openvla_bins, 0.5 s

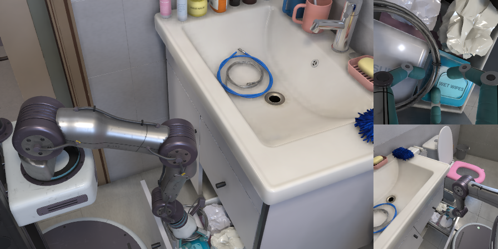R 26 348 1275, 38 63 68, 26 63 -73, 34, tips 0 -24 111, 21 12 111, -21 12 111. Camera 1572, -1 -71 -71

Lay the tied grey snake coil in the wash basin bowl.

128 128 128 128 128 128 55 128 133 128 125 126 128 131 126 128
